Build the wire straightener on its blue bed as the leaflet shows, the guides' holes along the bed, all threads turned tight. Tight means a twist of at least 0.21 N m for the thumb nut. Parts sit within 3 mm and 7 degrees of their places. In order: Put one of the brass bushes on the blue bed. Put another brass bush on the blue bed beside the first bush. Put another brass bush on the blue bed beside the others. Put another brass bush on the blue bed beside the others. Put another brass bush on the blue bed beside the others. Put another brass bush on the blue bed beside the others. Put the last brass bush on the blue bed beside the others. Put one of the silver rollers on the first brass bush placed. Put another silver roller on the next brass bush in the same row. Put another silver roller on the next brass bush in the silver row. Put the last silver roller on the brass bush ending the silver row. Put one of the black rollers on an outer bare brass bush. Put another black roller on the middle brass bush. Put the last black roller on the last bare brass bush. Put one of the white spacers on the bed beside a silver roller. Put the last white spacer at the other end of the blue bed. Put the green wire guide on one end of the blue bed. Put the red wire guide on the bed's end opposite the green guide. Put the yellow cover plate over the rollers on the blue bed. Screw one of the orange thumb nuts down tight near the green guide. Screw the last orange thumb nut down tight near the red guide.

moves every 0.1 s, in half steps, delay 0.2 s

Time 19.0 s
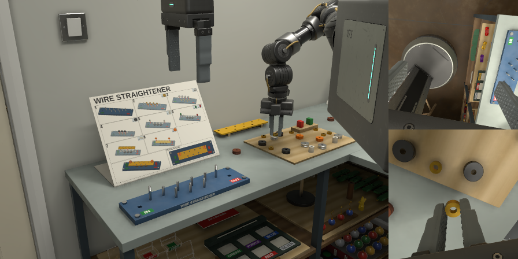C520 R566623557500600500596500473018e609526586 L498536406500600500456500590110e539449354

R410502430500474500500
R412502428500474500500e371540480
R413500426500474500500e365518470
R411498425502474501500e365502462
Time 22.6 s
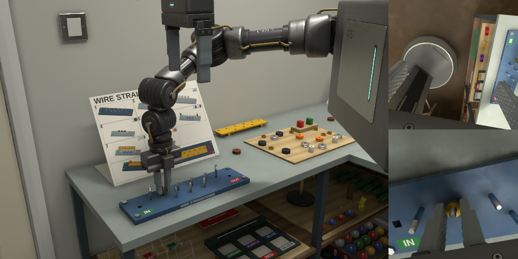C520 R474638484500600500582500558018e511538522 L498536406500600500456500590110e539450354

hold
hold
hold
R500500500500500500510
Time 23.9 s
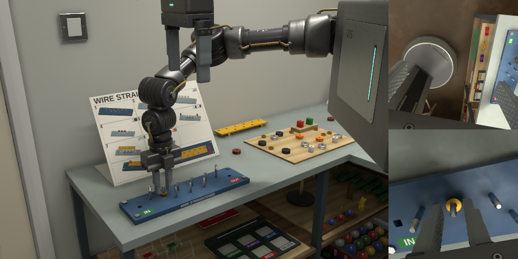C520 R475633484500600500582500558026e511533524 L498536406500600500456500590110e539450354

R543468539500500500508
R562484560
R577494573
R583498578e555488590
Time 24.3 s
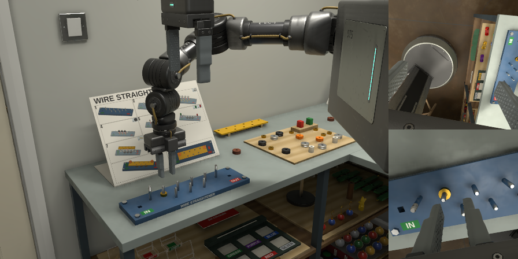C520 R480623490500600500582500558026e516528535 L498536405500600501456500590110e539450354

R583500578
R581500574
R583500575
R582500577
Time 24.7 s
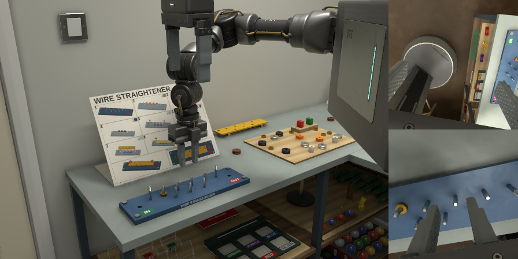C520 R497623505499600500582501558034e528526553 L498536406500600501456500590110e539449354

R582500577
R582500577
R582500577
R582500577
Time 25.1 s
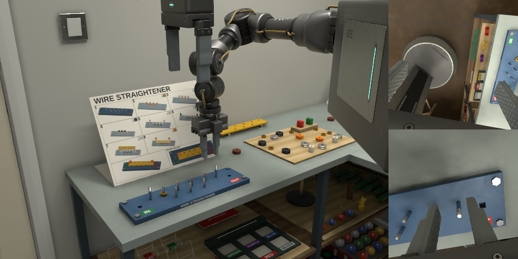C520 R514623521500600500582501558034e545527569 L498536406500600501456500590110e539449354

R580500576
R582500577
R582500577
R582500577
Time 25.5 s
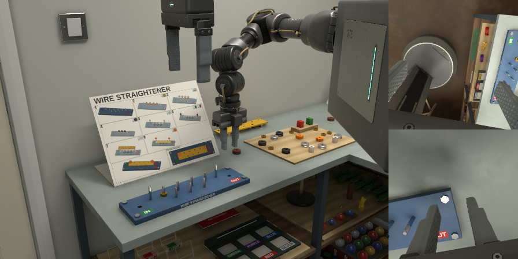C520 R530623536500600500582500558034e568528581 L498536406500600501456500590110e539449354

R582500577
R583500575
R581500574
R580502576
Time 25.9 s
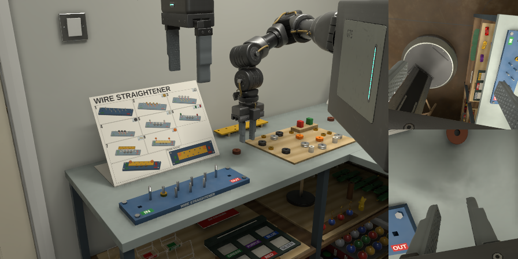C520 R547623552500600500582501558034e595530586 L498536406500600501456500590110e539449354

R573510569
R565520560e580496489
R548524546
R533524533
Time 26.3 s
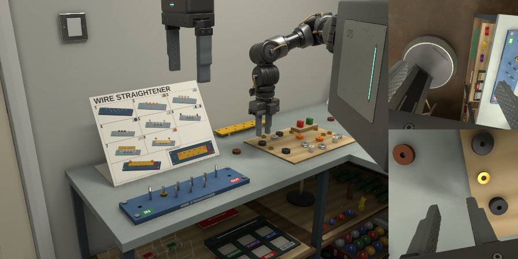C520 R563624566500600499582501558034e617532584 L498536406500600501456500590110e539449354

R519518518
R509508508
hold
hold
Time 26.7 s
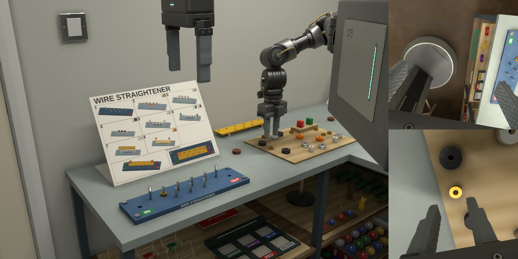C520 R569628572500600500582500558034e622531583 L498536406500600500456500590110e539449354

hold
hold
R500512500
R500524500
R500538500
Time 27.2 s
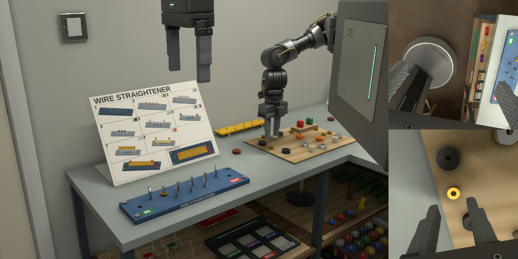C520 R570629573500600500582500558034e622531583 L498536406500600500456500590110e539449354

R500548500
R500544500
R500534500
R500520500
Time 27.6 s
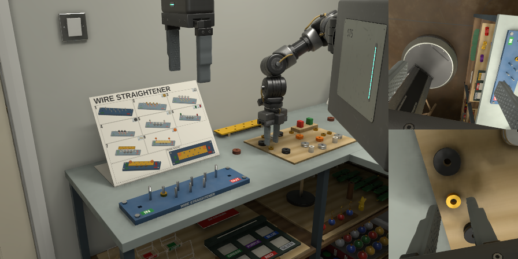C520 R570638573500600500582500558034e617531584 L498536406500600500456500590110e539449354

R500512500
hold
hold
R500500500
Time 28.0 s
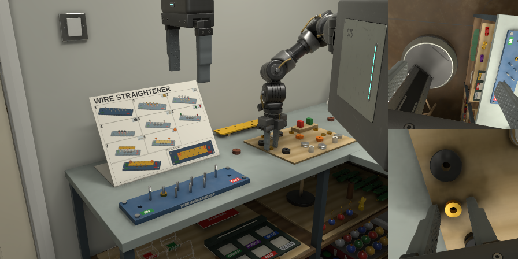C520 R570641573500600500582500558034e615531585 L498536406500600500456500590110e539449354

R500500500500500500476
hold
hold
hold
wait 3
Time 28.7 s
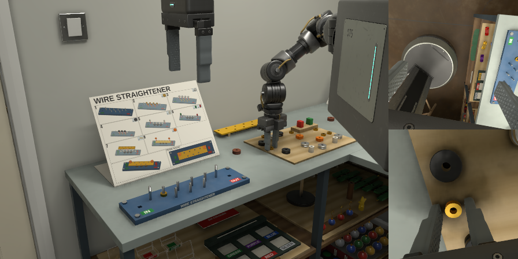C520 R570641573500600500582500558019e615531585 L498536406500600500456500590110e539449354

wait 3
R500484500
R500464500
R500438497e535500493
R497424495e532500493
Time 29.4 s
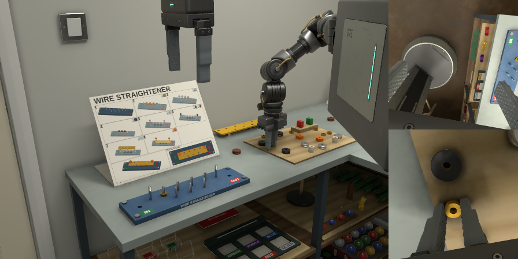C520 R569638573500600500582500558019e617531584 L498536406500600500456500590110e539449354

R481428479e508498499
R462446458e468498507
R441470437
R428488424
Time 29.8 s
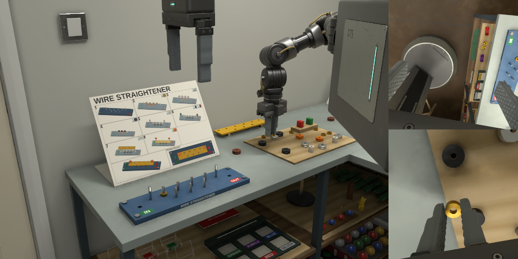C520 R566624569499600500582501557019e619531584 L498536406500600500456500590110e539449354

R422498416
R420500415
R422500416
R423500417
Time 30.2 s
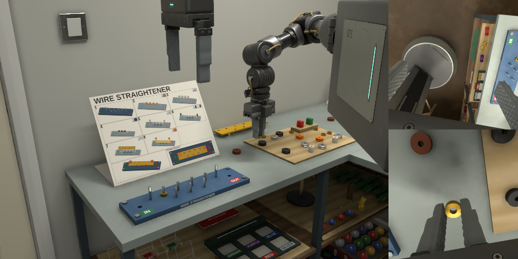C520 R550623552500600500582500558019e595531586 L498536406500600500456500590110e539449354

R423500414e364498469
R423500414
R422498416
R422498416
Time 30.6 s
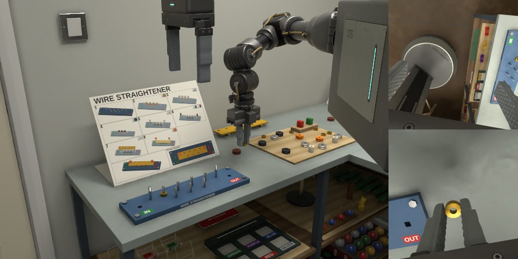C520 R535623535500600500582500558019e567531580 L498536406500600500456500590110e539450354

R422500416e384490433
R423500417e390480428
R423498417e401484425
R422498416e411496422
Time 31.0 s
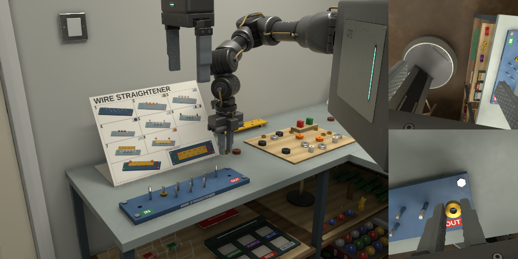C520 R519623518500600500582500558019e543529567 L498536406500600500456500590110e539449354

R423498417e420500422
R423500417e425500418
R422500416
R423500417
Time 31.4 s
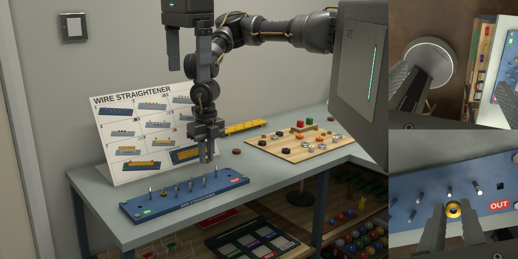C520 R503623502500600500582500558019e526528551 L498536406500600500456500590110e539449354

R431504424
R440508434
R455510451
R469508466
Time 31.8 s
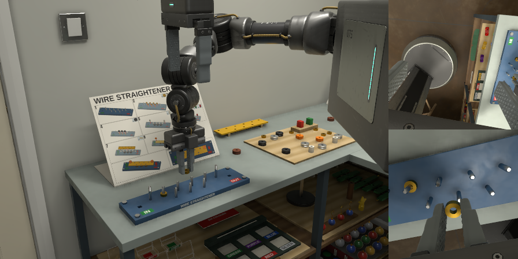C520 R488624486500600500582500558019e515530534 L498536405500600500456500590110e539449354

R483506483
hold
hold
hold
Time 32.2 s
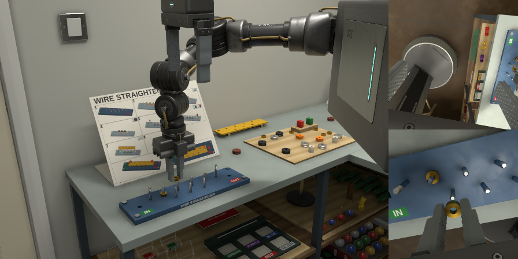C520 R484625481500600500582500558019e513531529 L498536406500600500456500590110e539449354

hold
R500510500
R500522500
R500528500
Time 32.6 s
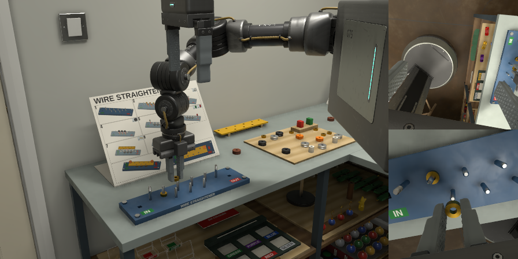C520 R484626482500600500582500558019e513531529 L498536406500600500456500590110e539449354

R499526502
R500526500
R500526500
R500530500
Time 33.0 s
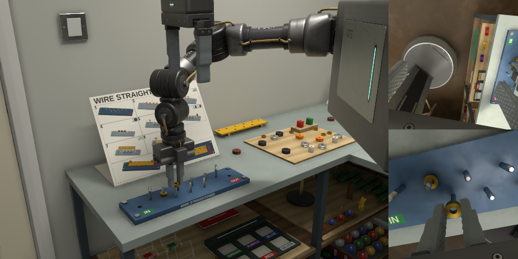C520 R484631482500600500582500558019e513535528 L498536406500600500456500590110e539449354

R500536500
R500530500
R500520500
hold
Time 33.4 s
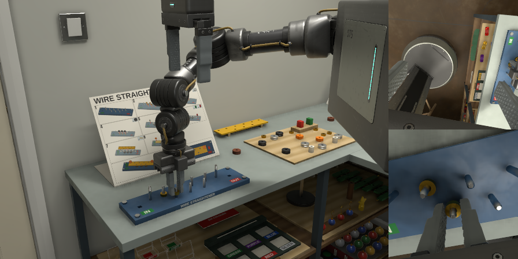C520 R484638482500600500582500558019e513540527 L498536406500600500456500590110e539449354

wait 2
R500500500
hold
R500500500500500500510
R500498500500500500507
